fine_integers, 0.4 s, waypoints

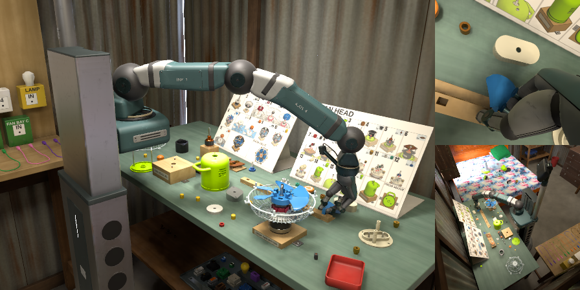R 440 -491 26, -57 20 -80, 76 -26 -60, 0, tips 43 35 122, 20 42 116, 5 40 64. Base. Camera -470 -1103 615, 58 74 -33, 79 -62 0
44020,-49064,2632,-20913,-14941,4998,0,4262,3531,12226,2030,4187,11635,549,4041,6411,0,0,0

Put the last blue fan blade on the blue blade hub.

43981,-49003,1937,-20928,-14923,4993,0,3910,3802,12226,2015,4149,11557,553,3978,6404,1,-2,0
